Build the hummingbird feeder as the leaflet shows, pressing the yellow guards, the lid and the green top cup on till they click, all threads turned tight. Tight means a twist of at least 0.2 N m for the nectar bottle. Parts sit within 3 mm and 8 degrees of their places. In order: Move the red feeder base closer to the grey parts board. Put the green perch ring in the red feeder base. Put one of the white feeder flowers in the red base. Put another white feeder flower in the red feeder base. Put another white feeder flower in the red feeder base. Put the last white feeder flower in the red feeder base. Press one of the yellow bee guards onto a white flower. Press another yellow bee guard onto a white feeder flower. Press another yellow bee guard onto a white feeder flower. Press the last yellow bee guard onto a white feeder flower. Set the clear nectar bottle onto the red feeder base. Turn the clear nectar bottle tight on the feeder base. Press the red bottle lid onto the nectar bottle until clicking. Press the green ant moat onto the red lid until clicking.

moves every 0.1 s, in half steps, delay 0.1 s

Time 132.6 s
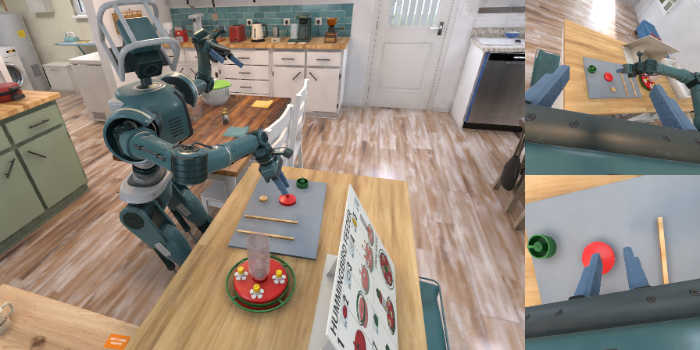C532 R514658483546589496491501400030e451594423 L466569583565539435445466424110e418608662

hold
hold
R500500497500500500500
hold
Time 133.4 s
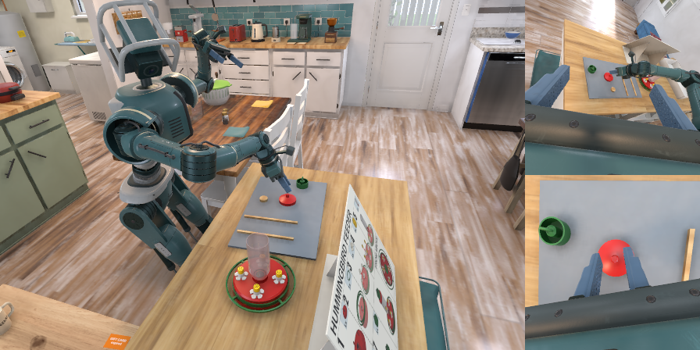C532 R516664487547588499501499400030e453596425 L466569583565539435445466424110e418608662

R503536502
R500522500
hold
hold
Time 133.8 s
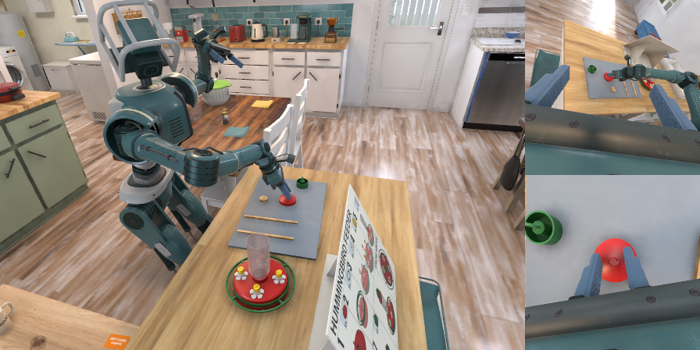C532 R516669487547588500502499400030e453599425 L466569583565539435445466424110e418608662

R500500500500500500470
hold
hold
hold
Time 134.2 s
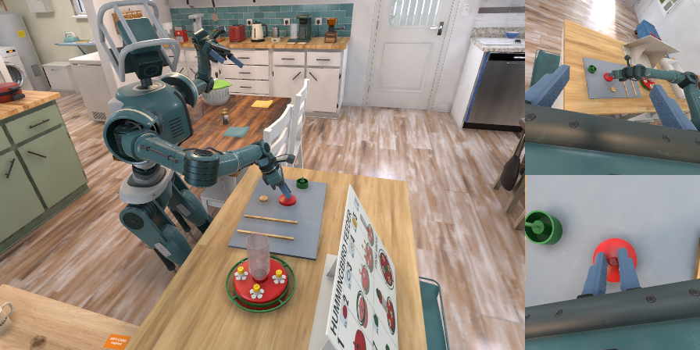C532 R516669487547588500502499400011e453599425 L466569583565539435445466424110e418608662

hold
hold
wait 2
R498472499
R496444492500502500500
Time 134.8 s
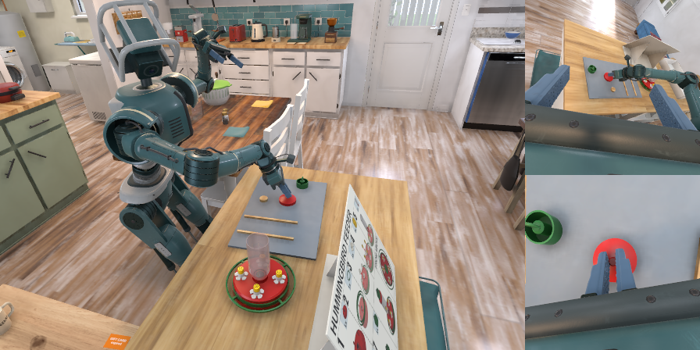C532 R516667487547588500502499400010e453598425 L466569583565539435445466424110e418608662

R486434462500508500500e473460469
R473440429500516500500
R466446409500520500500
R464450405500522500500
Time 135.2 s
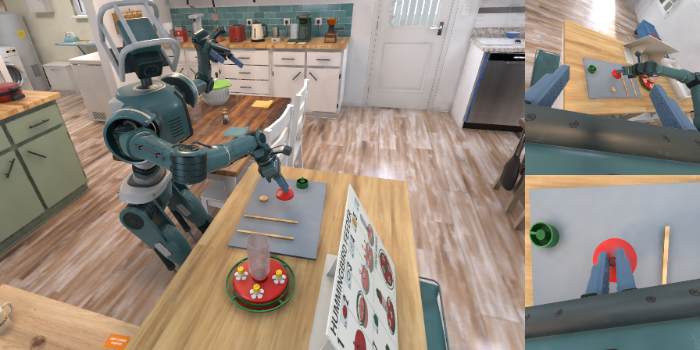C532 R511654475547588495492499400010e444592415 L466569583565539435445466424110e418608662

R464454405499522502500
R463454404499524502500
R464452402500524500500e424488455
R464452405500522500500e425488463
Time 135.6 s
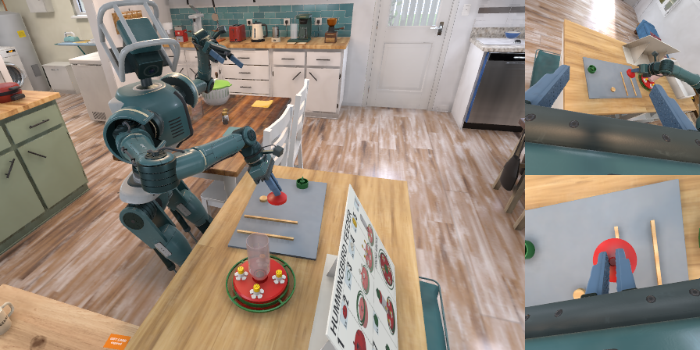C532 R503643454546588488476499403010e428589405 L466569583565539435445466424110e418608662

R464454405498522499500
R463456404497522500500
R464452402499522502500
R466452403500524500500
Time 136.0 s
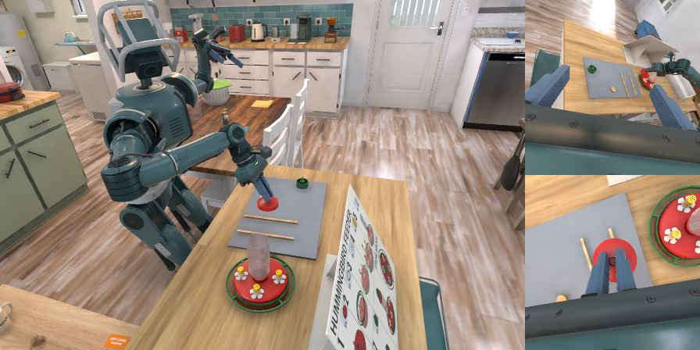C532 R495633434543588480461499408010e412590398 L466569583565539435445466424110e418608662

R464454405500524500500
R464456405498522499500
R462464401498522499500
R462476401500522500500
